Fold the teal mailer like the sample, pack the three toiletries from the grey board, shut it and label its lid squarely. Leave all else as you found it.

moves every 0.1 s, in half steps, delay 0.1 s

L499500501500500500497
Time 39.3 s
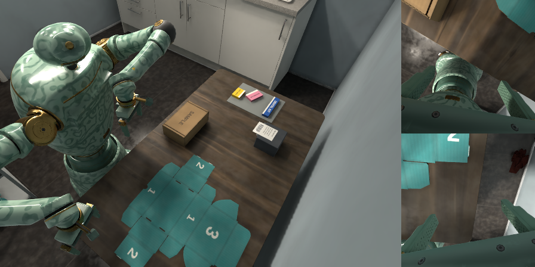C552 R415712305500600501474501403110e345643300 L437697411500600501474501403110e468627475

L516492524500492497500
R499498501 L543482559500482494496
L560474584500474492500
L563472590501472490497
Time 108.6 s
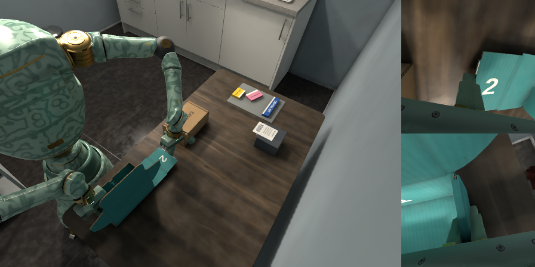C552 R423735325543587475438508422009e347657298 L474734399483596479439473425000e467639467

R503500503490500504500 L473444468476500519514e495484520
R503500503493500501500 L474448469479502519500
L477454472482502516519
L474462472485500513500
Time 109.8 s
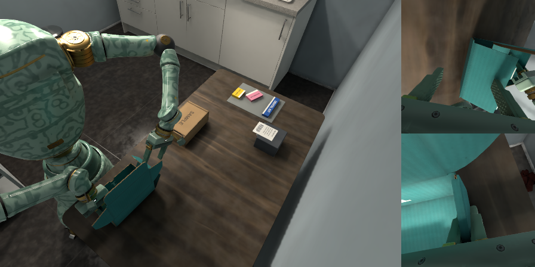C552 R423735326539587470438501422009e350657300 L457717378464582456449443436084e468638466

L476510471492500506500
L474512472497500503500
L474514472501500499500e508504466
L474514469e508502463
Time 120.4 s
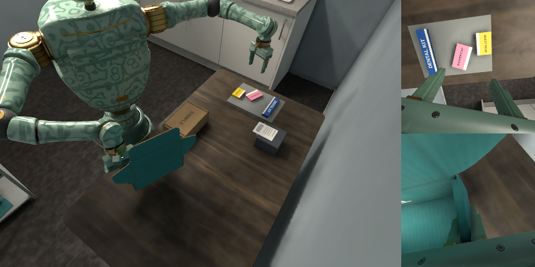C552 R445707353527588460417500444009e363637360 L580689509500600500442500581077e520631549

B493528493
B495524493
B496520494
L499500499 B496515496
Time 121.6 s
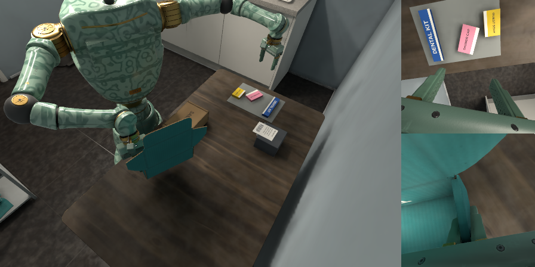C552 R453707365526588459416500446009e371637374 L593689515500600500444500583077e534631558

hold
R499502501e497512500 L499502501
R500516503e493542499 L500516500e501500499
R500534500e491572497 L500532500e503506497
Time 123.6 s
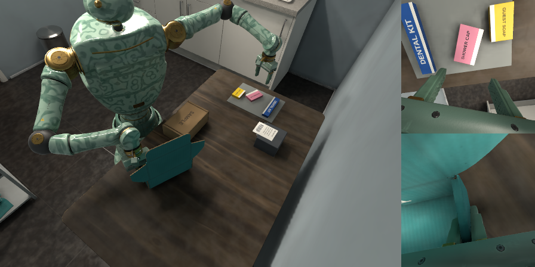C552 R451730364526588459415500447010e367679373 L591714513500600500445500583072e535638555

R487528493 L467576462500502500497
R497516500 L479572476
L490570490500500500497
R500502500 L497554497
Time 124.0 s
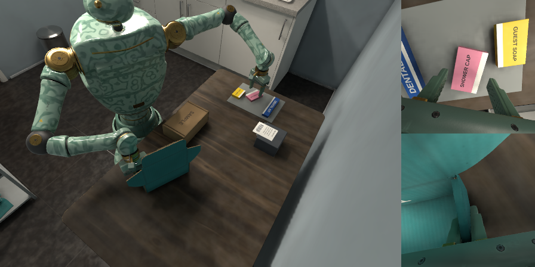C552 R449735362526588460415501447009e363681374 L586730506500600500446500584066e538642551

L499536499500500500497
L499518501
L500506500500500500497
hold
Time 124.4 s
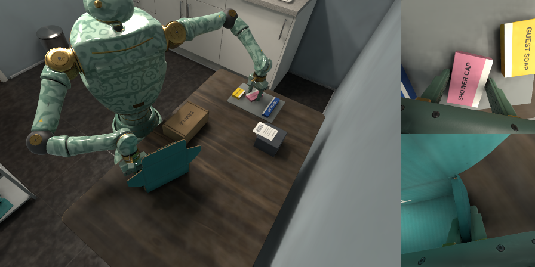C552 R449735362526588460415501447009e363681374 L585737506500600501446499584060e540646549

L500498500500500500497
hold
L500498500499500499497
hold
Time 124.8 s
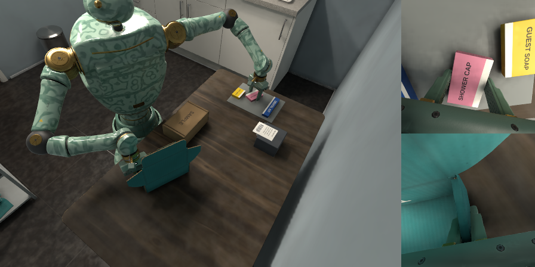C552 R449735362526588460415501447009e363681374 L585737506500600500446499584055e540646549

L499500501500500500497
hold
L500500500500500500497
hold
L500498500500500500497
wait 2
R500498500500500500500
hold
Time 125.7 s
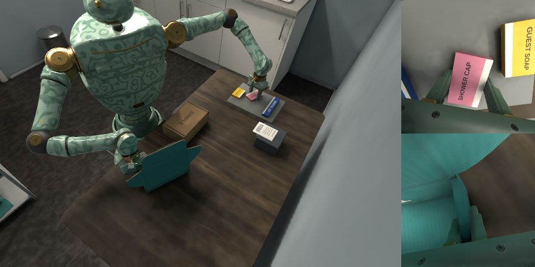C552 R449735362526588460415501447009e363681374 L585737506500600500446500584054e540646549

hold
hold
R499500501500500500513 L500456503
L499412501
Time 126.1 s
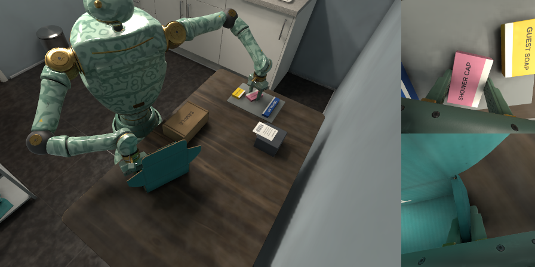C552 R449735362526588460415501447009e363681374 L585736506500600500446500584054e540646549

L494392500500498500500
R497494500 L489398492500496500500
R497462503501502504500 L466420466500488500500
R496424504507502507503 L439444440500480503500
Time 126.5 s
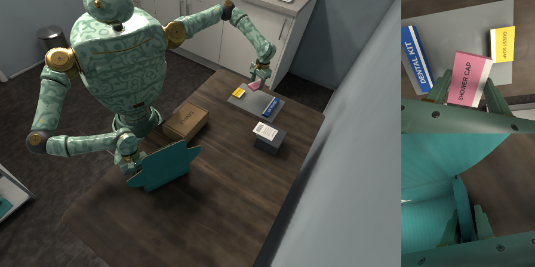C552 R449733362525588461415501447022e363681374 L584714504501600500443500582054e536638554

R493404504511498508500 L421472423500474503500
R489404500511490508511 L416494415499472501500
R483426495510474507500 L413502412499470501500
R477448489507458507510 L411502410500470503500
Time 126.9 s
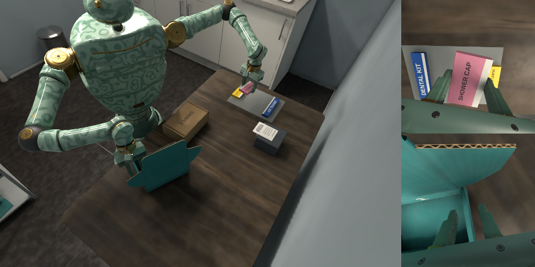C552 R447714363522592468418500443036e364671370 L568710488501600500429501570054e537637552

R474464483506450506500 L411502410500470503500
R476472482506448506510 L414504413499470501500
R476476485504448504500 L414504413499470501500
R474476486504448504510 L414502413500470500500e527580415
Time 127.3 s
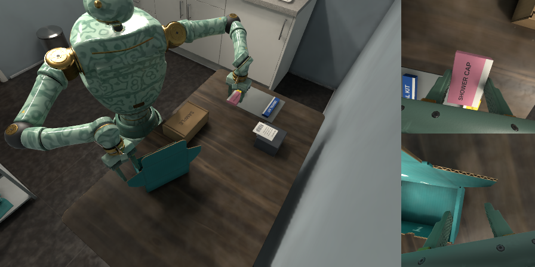C552 R442707359528594481444500417056e356666370 L549710469500600500415500553054e543649543

R473476485504448504500 L413502412501470501500e524564401
R474474483504448504510 L413500412500470503500e517554391
R474476483503448506500 L413502415499470501500
R473476485501448504510 L413502415500470500500
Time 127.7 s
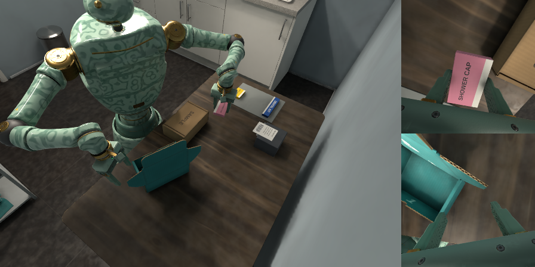C552 R436702356530595495480501402076e350664371 L531711449500600500406500533054e548664522

R472474486503448503500 L414502413500470500500
R470476485504448504510 L413502412499468501500
R472476483504448504500 L413502415499468501500
R473476485504450504500 L414502413499470501500e465506384
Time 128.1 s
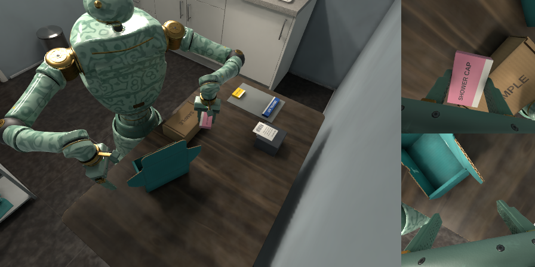C552 R430697352527596508519503402096e349662371 L512712430501600500401501511054e547669496

R483484492501468504500 L414502413499470501500e455504389
L413502415500470503500e448500393
L413502415500470503500e442496399
L414502413499470501500e434496405
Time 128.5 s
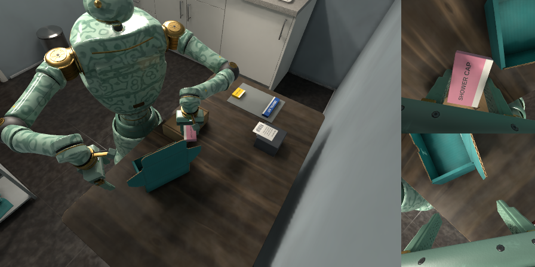C552 R427694351523596514537505407096e351660370 L494712412500600501401501490054e538669471

L416502412499470501500e425494410
L413502412499468501500e417494416
L414502413499468501500e409494425
L414502413497470503500
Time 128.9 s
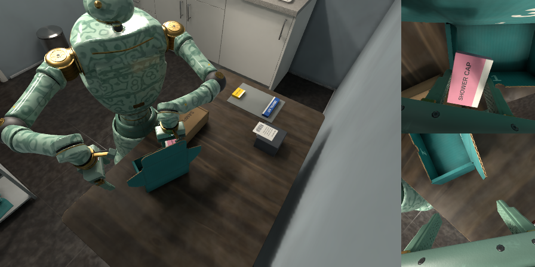C552 R428694351523596514537505407096e351660370 L476713392501600501405501468054e522667450

L413502412497470503500
L420504419497472500500
L451502450497482500500
L483502483
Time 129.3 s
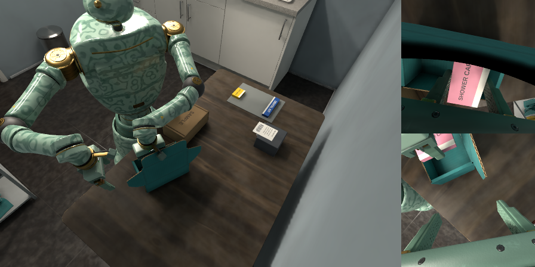C552 R427694351523596514537505407096e351660370 L459713375501600501413502450054e499664436

R501498501 L501502499497498503500
hold
L500508500
L501544504
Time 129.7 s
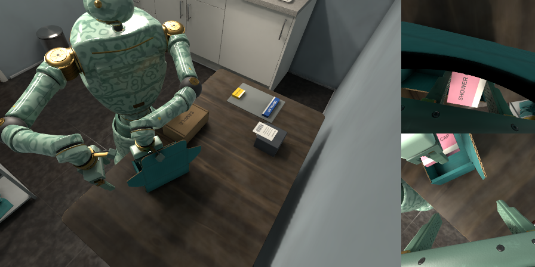C552 R428694350523596514537505407096e351660370 L458714374500600500414500448054e496664435

L504586507
L503602506
L501592504
L499558504
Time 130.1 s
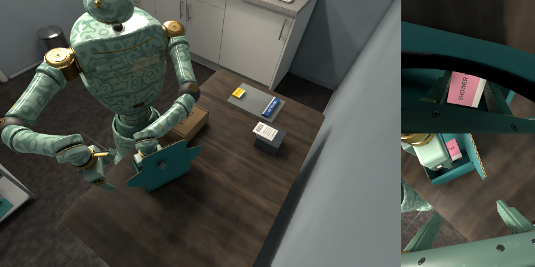C552 R428694350523596514537505407096e351660370 L458731375500600500414500448054e495672437

L499526501
L500508500
L500502500500498500512
hold
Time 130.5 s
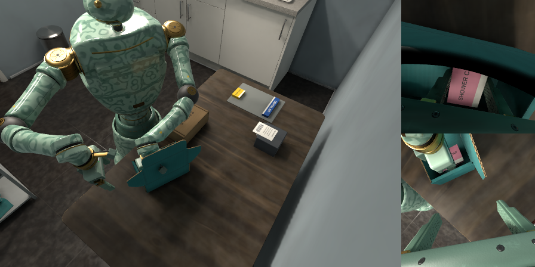C552 R427694350523596514537505407096e351660370 L458737375500600500414500448054e493677438

L499498501
hold
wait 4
L500498503
hold
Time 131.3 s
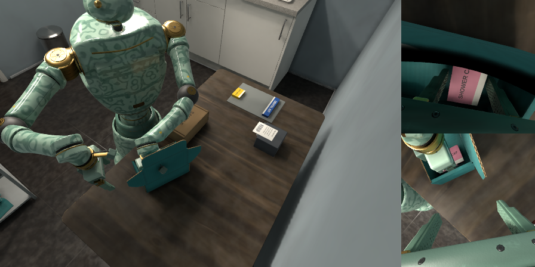C552 R427694350523596514537505407096e351660370 L458737375500600500415500448066e493677438

hold
hold
L499456501
L500412503
L506392508500502500500
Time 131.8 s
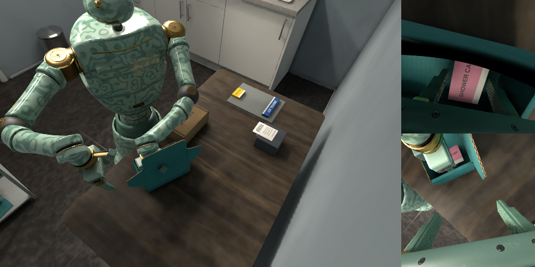C552 R427694350523596514537505407096e351660370 L458734376500600500415500448066e494675438

L514400520500504500500
L536434549500512500500
L562470580500520500503
L576490597503524500500e607514565
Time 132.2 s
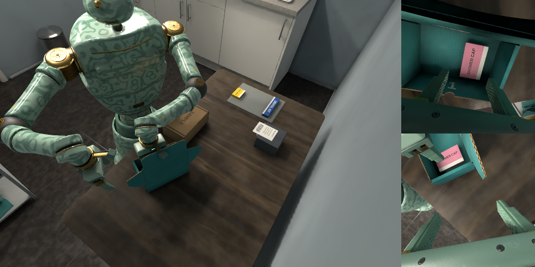C552 R427694350523596514537505407096e351660370 L462715380500600499413500451066e504666439

L579496602503524500500
L578498601503524500500
L578498601503524500500
L578498601501524499500e576506594
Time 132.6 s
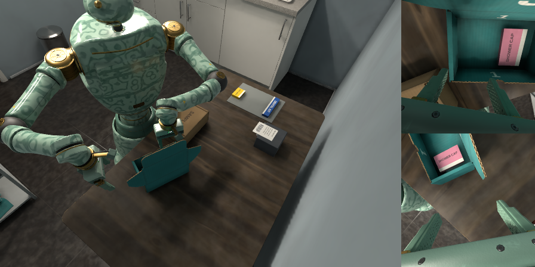C552 R427694350523596514537505407096e351660370 L478713401500600499406499467069e526668454

L578498601501524499500e569508601
L578500601503524500500e562504608
L578500601503524500500e554500617
L578498601501524499500e544496624
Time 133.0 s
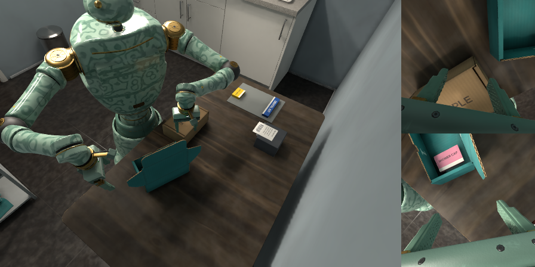C552 R427694351523596514537505407096e351660370 L494713422500600499401499484069e541670476

L579498602501524499500e534492628
L578498601503524500500e524486633
L578498601503524500500
L578498601501524499500
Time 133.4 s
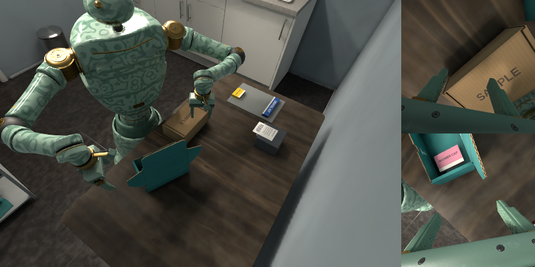C552 R427694351523596514537505407096e351660370 L510713443499600499400499502069e549668504

L578498601500524497500
L578498601501524499500
L576498600501524499503
L576498597501524499500
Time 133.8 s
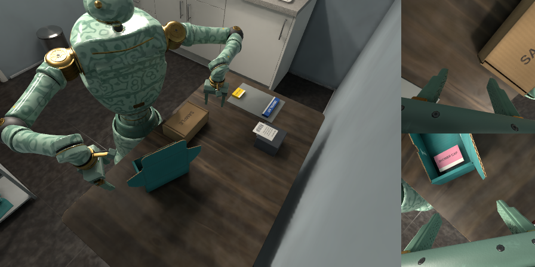C552 R428694351523596514537505407096e351660370 L527712464499600499402499519069e546657534

L576498597501524499500
L577496598500524497500
L577496598500524497500e440434567
L576496600501524499500e447458552
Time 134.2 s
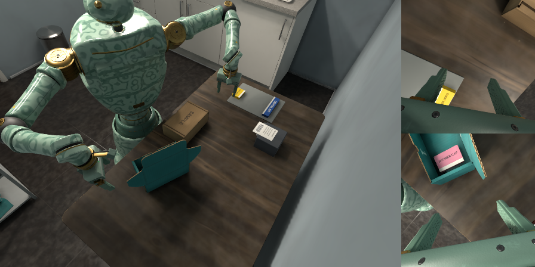C552 R427694351523596514537505407096e351660370 L543712485500600500407500536072e535637554

L576498600500524500500e452474543
L576498597500526500500e461484534
L570498591501524499500e469492526
L544498557501514499500
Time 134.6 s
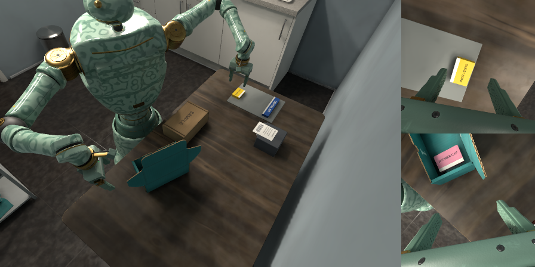C552 R427694351523596514537505407096e351660370 L559711506499600499414500552072e524630564

L514498520501506499500
hold
hold
L500500500
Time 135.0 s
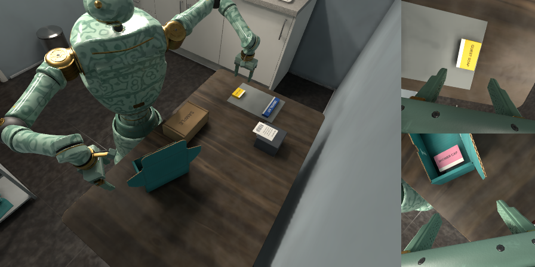C552 R427694351523596514537505407096e351660370 L565711514500600500418500557072e522629566

hold
L497518494500500500497
L491548486
L491570483500500500497
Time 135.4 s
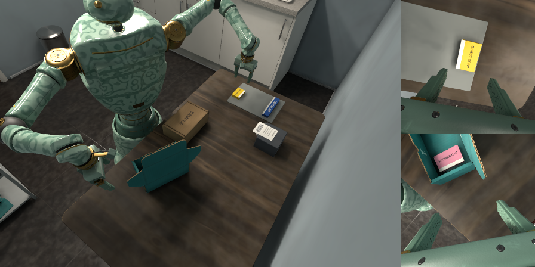C552 R427694351523596514537505407096e351660370 L565714513500600500418500557069e523630566

L493572485500500500497
L496566490499500499497
L499560496499500499496
L499550499
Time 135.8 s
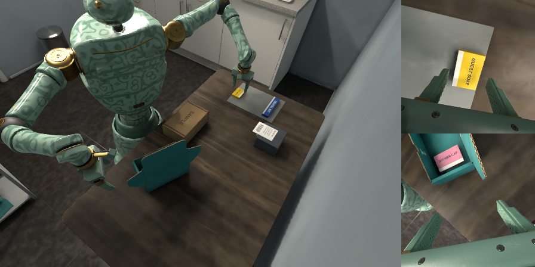C552 R428694351523596514537505407096e351660370 L563729510500600500418500557062e529635561

L500538500500500500497
L499522501
L499508501500500500497
hold
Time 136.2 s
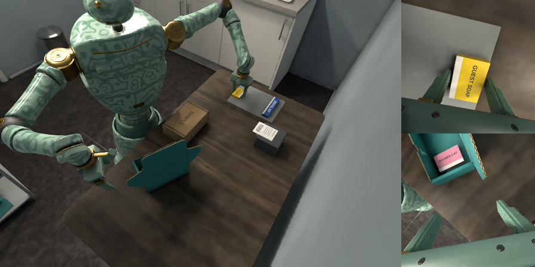C552 R428694351523596514537505407096e351660370 L563736510500600500418500557056e532638559

L500498500500500500497
hold
L500500500500500500497
hold
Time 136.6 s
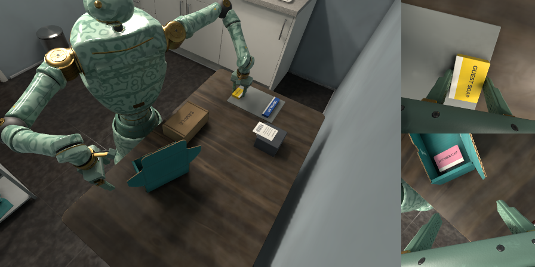C552 R427694351523596514537505407096e351660370 L563736510500600500418500557050e532638559

L499500501500500500497
hold
L499498501500500500497
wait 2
L500454500e483490517
L500408500
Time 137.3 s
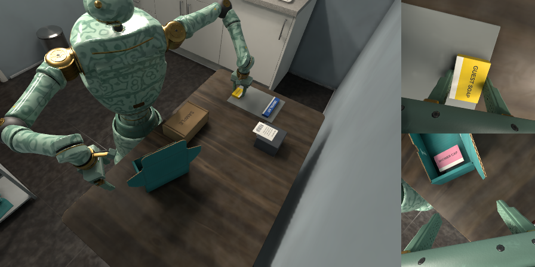C552 R428694351523596514537505407096e351660370 L563736510499600500418499557050e532638559

L494388494
L486394483500496500500
L467420454500486500500
L444450423500478500500e518502481
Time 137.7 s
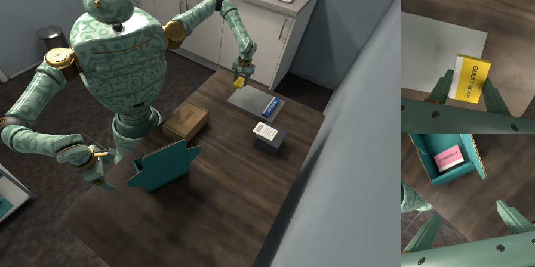C552 R427694351523596514537505407096e351660370 L561713507500600500417500555050e525631564

L430478403501474501500e539522468
L427496398500474503500
L422504396499472501500
L422504396499472501500
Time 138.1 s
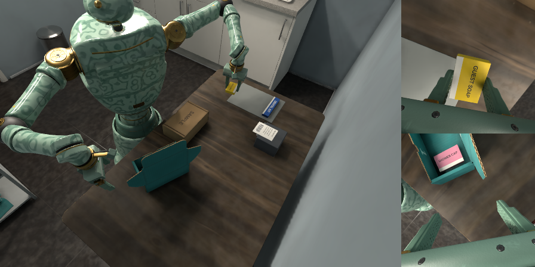C552 R427694351523596514537505407096e351660370 L547710487500600500408500539050e533635557

L422502396499470501500
L424502398499470501500
L425502396499470501500e540602377
L425502396501472501500e528582362
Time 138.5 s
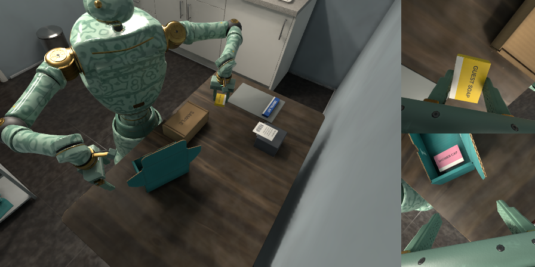C552 R428694351523596514537505407096e351660370 L531711464500600500402500518050e545654538

L425502396500472500500
L424502398500470500500
L424502398499470501500
L424502398499472501500
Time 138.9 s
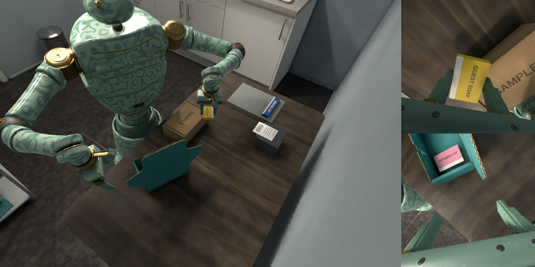C552 R428694351523596514537505407096e351660370 L515711442500600501400500497050e549668508

L424502398499472501500
L424502398499472501500e458508375
L424504398499470501500e446508383
L425504396499470501500e438502389
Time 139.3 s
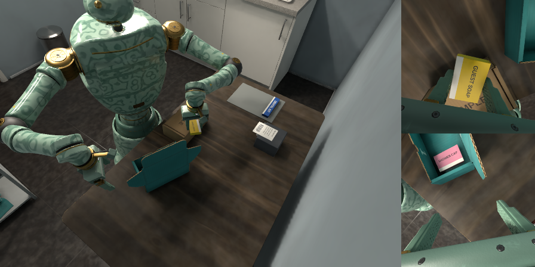C552 R427694351523596514537505407096e351660370 L499712419500600501403501477050e543669479

L424502395499470501500e431496396
L424502398499472501500e423496405
L424504398499472501500e414496413
L430502403496472501500e413496423
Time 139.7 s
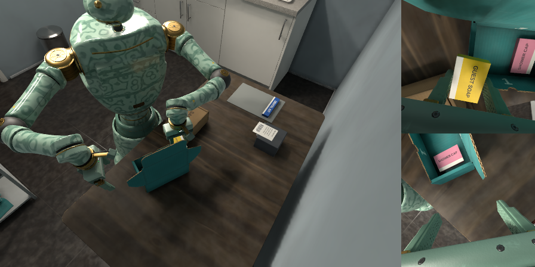C552 R428694350523596514537505407096e351660370 L483713397500600501410501457050e528668456

L457502441497482500500
L487502479
hold
L501500501
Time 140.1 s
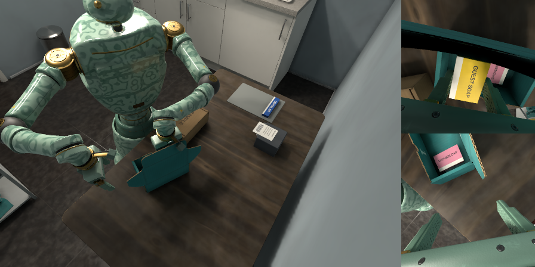C552 R427694350523596514537505407096e351660370 L476713386501600501415501448050e515667445

L500506500499500501500
L501546501
L503586503
L503602503
